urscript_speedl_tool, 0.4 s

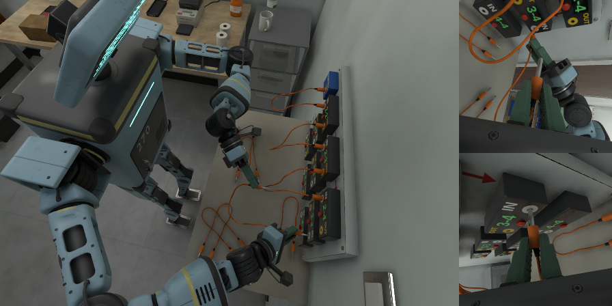R 195 708 105, 76 48 43, -13 77 -63, 12. L 77 626 235, 49 42 -76, -13 -83 -54, 13. Base. Camera 896, 0 88 47, 100 0 0

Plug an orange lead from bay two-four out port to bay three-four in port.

speedl(in_tool([0.042, 0.002, 0.036, 0.00, 0.00, 0.00]), a=5) # right
rq_move(252) # right
speedl(in_tool([0.000, 0.000, 0.000, 0.00, 0.00, 0.00]), a=5) # left
rq_move(255) # left
set_base([0.000, 0.000, 0.000])
